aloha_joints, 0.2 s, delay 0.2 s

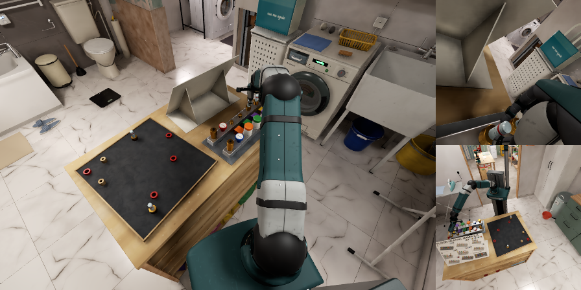R joints 23 55 69 20 0, 739 -265 107, 0 0 -100, 92 -38 0, 10, tips 14 29 124, 19 63 125, 6 45 69. Torso joints 713. Base. Head -18 52. Camera 12 149 778, 59 -19 -79, -31 -95 0
[0.393, 0.960, 1.196, 0.340, 0.000, 0.10, 0.014, 0.029, 0.124, 0.019, 0.063, 0.125, 0.006, 0.045, 0.069, 0.713, 0.000, 0.000, 0.000, -0.317, 0.904]

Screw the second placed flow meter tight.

[0.394, 0.960, 1.196, 0.340, 0.000, 0.00, 0.010, 0.044, 0.122, 0.024, 0.048, 0.122, 0.006, 0.045, 0.069, 0.713, 0.000, 0.000, 0.000, -0.316, 0.905]
